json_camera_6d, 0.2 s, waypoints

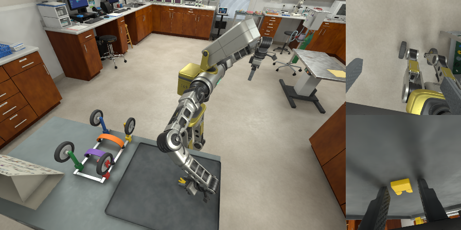R 58 369 883, -56 25 79, -62 51 -60, 40. L 527 -268 1066, -5 74 67, -50 57 -66, 110. Base. Camera 883, 5 -74 -67
{"right": {"position": [0.058, 0.369, 0.883], "rotation": [0.552, 0.825, 0.126, -0.621, 0.507, -0.598], "gripper": 0.040}, "left": {"position": [0.527, -0.268, 1.066], "rotation": [0.866, 0.366, -0.342, -0.499, 0.565, -0.657], "gripper": 0.110}, "base": [0.000, 0.000, 0.000]}

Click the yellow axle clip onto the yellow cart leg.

{"right": {"position": [0.058, 0.369, 0.883], "rotation": [0.552, 0.824, 0.126, -0.621, 0.507, -0.598], "gripper": 0.000}, "left": {"position": [0.526, -0.268, 1.066], "rotation": [0.866, 0.366, -0.342, -0.499, 0.566, -0.657], "gripper": 0.110}, "base": [0.000, 0.000, 0.000]}
